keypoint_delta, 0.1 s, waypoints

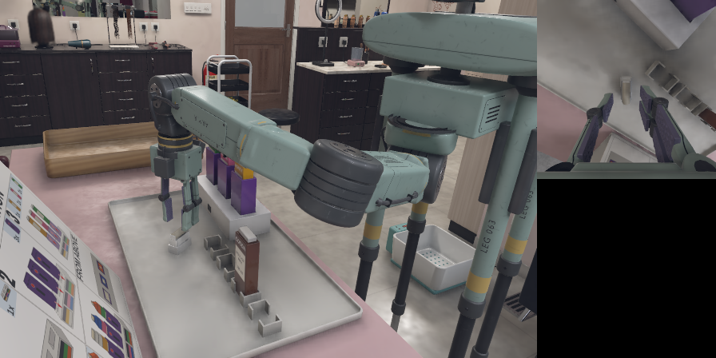R -162 409 741, 0 100 0, 90 0 -43, 42. Base. Camera 1343, 2 40 92, 100 -5 0

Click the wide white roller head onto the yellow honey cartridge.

R499504501501500499501500500 B500500500
